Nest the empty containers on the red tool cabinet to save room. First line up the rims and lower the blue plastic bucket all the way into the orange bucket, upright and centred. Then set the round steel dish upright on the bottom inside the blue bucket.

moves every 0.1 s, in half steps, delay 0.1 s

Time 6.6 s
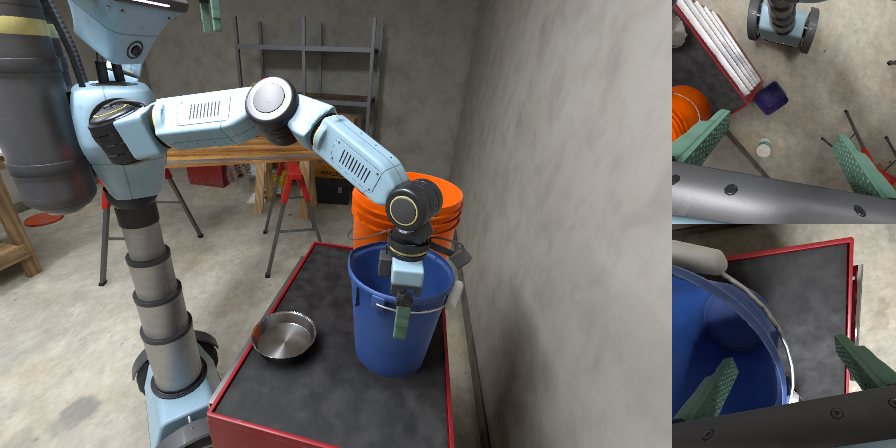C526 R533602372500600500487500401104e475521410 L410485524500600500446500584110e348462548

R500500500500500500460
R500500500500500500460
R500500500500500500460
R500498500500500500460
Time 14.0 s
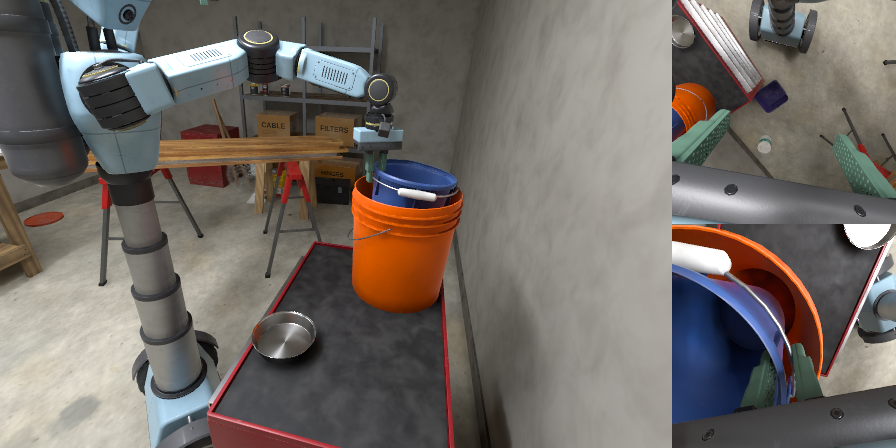C526 R526571457500600498404500472019e454500472 L410467524500600500446500584110e348444548

R500570500
R500568500
R500560500
R500546500
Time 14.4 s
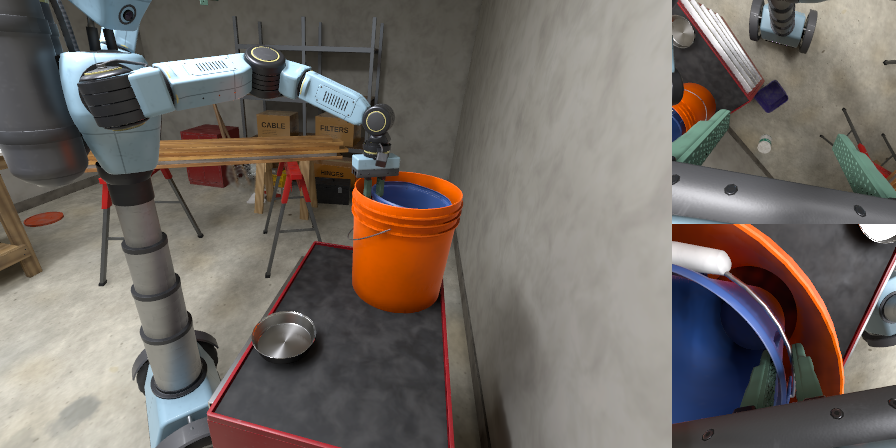C526 R526587457500600498404500472019e457508472 L410467524500600500446500584110e348444548

R500526500
hold
hold
hold
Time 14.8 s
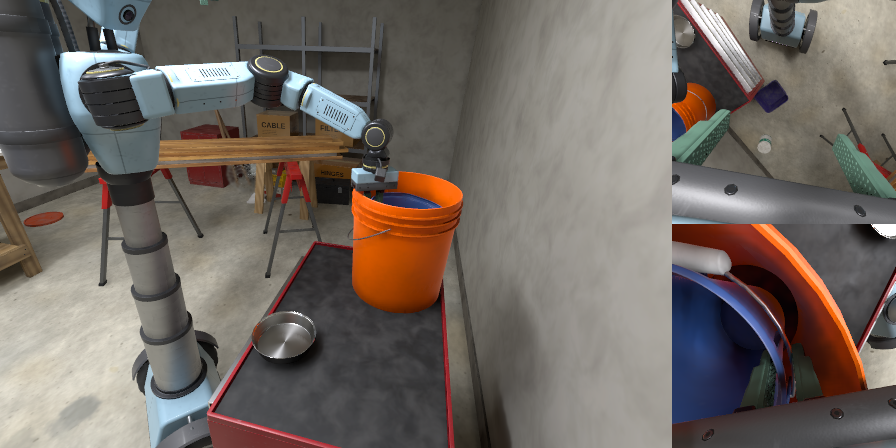C526 R526594457500600498404500472019e457513471 L410467524500600500446500584110e348444548

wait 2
R500502500
R500506500
R500510500
R500510502
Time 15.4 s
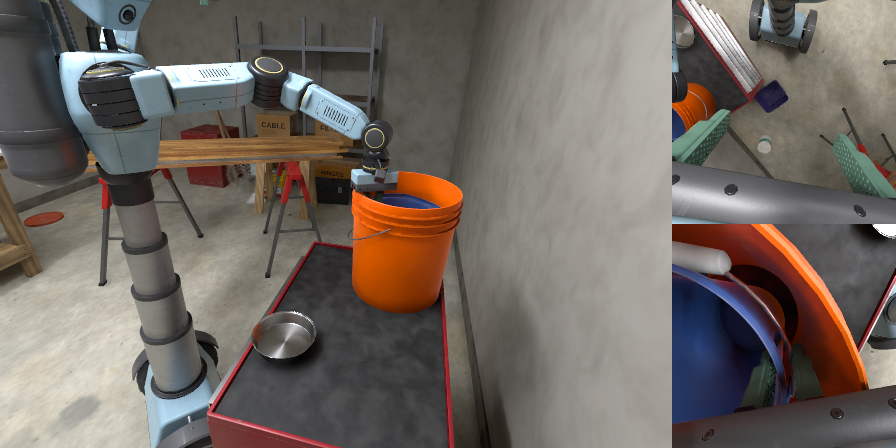C526 R526595457500600498404500472019e458513471 L410467524500600500446500584110e348444548

R500510500
R500498500
hold
hold
